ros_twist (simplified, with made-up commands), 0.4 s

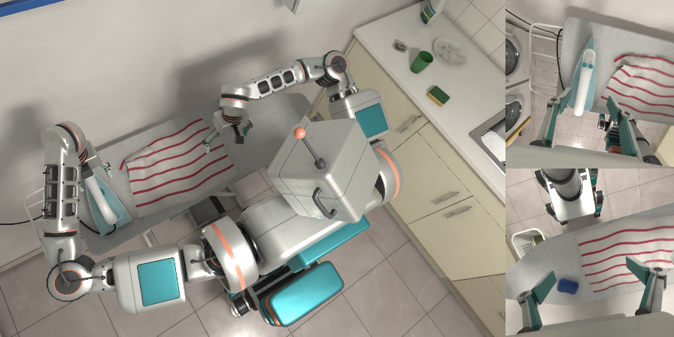R 414 64 1089, 0 0 -100, 0 100 0, 144. L 476 509 1082, -1 -3 -100, 5 -100 3, 80. Camera -42 426 2141, 28 -34 -90, -50 -85 17

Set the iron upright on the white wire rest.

right_twist: {linear: {x: 0.000, y: 0.000, z: 0.000}, angular: {x: 0.00, y: 0.00, z: 0.00}}
right_gripper: {position: 0.144}
left_twist: {linear: {x: 0.001, y: 0.004, z: -0.001}, angular: {x: 0.02, y: 0.00, z: 0.00}}
left_gripper: {position: 0.080}
